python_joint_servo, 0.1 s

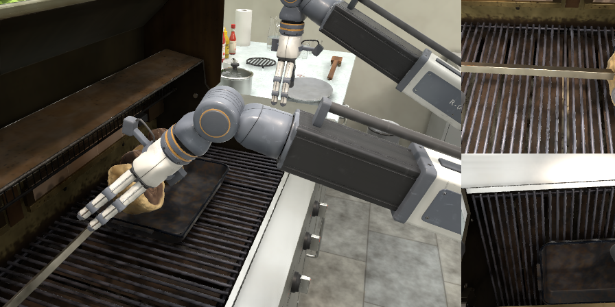R joints 10 115 197 0 -115 -100, 602 -266 379, 0 0 -100, 0 100 0, 126, tips 0 -75 146, 12 74 147, -12 74 147. L joints 9 105 153 2 -59 81, 772 273 342, 71 8 -70, 4 -100 -7, 126, tips 0 75 145, 12 -74 147, -12 -74 147. Torso joints 715. Camera 419 757 737, 27 -84 -47, -95 -32 4
right.servo_j([0.171, 2.004, 0.197, 0.000, -2.005, -1.742])
right.gripper.move(0.126)
right.move_thumb(0.000, -0.075, 0.146)
right.move_index(0.012, 0.074, 0.147)
right.move_middle(-0.012, 0.074, 0.147)
left.servo_j([0.153, 1.833, 0.153, 0.039, -1.038, 1.418])
left.gripper.move(0.126)
left.move_thumb(0.000, 0.075, 0.145)
left.move_index(0.012, -0.074, 0.147)
left.move_middle(-0.012, -0.074, 0.147)
torso.move(0.715)

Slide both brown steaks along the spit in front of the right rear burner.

left.servo_j([0.156, 1.793, 0.170, 0.043, -0.997, 1.413])
